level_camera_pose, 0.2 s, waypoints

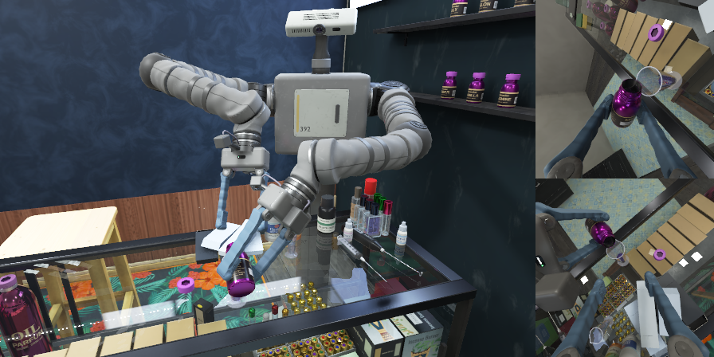R -61 327 597, -6 87 -50, -96 9 27, 77. L -57 346 450, -61 67 -43, 53 74 40, 41. Camera 1355, -1 35 94, 100 2 0
R485582399494587450404509527077 L486586362439567457553574540041

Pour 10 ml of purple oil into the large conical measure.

L486586362439567457554575539032
